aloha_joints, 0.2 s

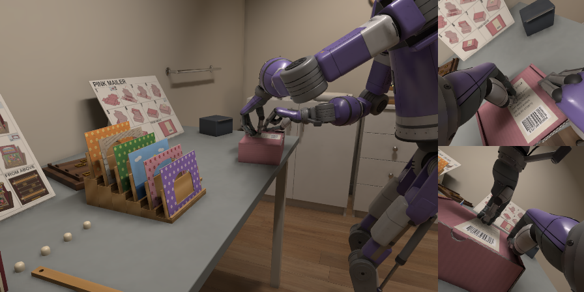R joints 21 29 -53 112 -56 -50 80, 447 -48 876, 67 8 -74, 73 9 67, 0, tips 16 47 118, 18 56 125, 7 45 63, -10 43 55. L joints 72 28 -73 101 38 -80 66, 471 30 885, -22 -5 -97, -97 6 22, 3, tips 15 -37 125, 21 -55 125, 4 -55 125, -13 -57 121. Torso joints 489. Base. Camera 169 1139 1146, 36 -89 -27, -93 -38 0
[1.250, 0.495, -1.279, 1.762, 0.659, -1.395, 1.159, 0.03, 0.015, -0.037, 0.125, 0.021, -0.055, 0.125, 0.004, -0.055, 0.125, -0.013, -0.057, 0.121, 0.371, 0.498, -0.924, 1.957, -0.981, -0.874, 1.399, 0.00, 0.016, 0.047, 0.118, 0.018, 0.056, 0.125, 0.007, 0.045, 0.063, -0.010, 0.043, 0.055, 0.489, 0.000, 0.000, 0.000]

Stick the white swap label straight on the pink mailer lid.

[1.248, 0.494, -1.282, 1.748, 0.657, -1.386, 1.154, 0.16, 0.015, -0.037, 0.125, 0.022, -0.068, 0.128, 0.003, -0.066, 0.129, -0.013, -0.058, 0.122, 0.376, 0.494, -0.924, 1.937, -0.984, -0.865, 1.409, 0.00, 0.016, 0.039, 0.121, 0.018, 0.052, 0.124, 0.007, 0.045, 0.063, -0.010, 0.043, 0.055, 0.488, 0.000, 0.000, 0.000]
